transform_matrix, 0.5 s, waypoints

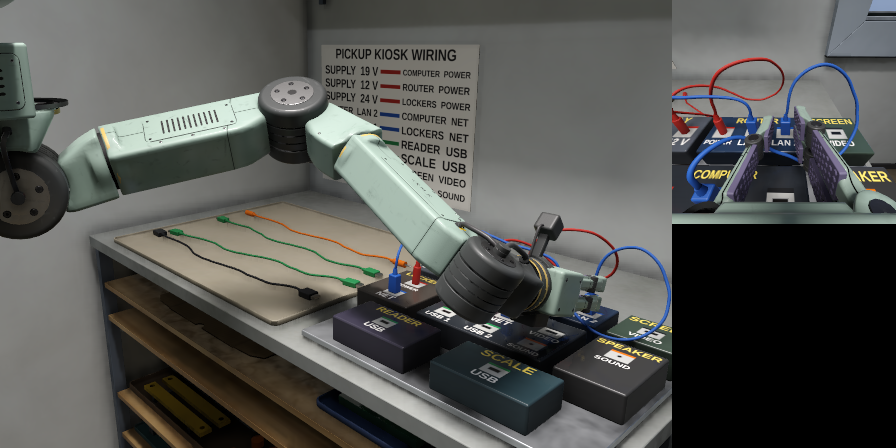R 750 -486 894, 95 1 -31, 1 -100 0, 25. Base. Camera 6 -833 1207, 64 71 -28, 74 -67 -1
matrix: 0.311 0.009 0.950 0.750 0.001 -1.000 0.009 -0.486 0.951 -0.002 -0.311 0.894; gripper: 0.025
base: 0.000 0.000 0.000

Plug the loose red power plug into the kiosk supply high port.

matrix: 0.733 0.256 0.630 0.718 0.195 -0.967 0.166 -0.439 0.651 0.002 -0.759 1.018
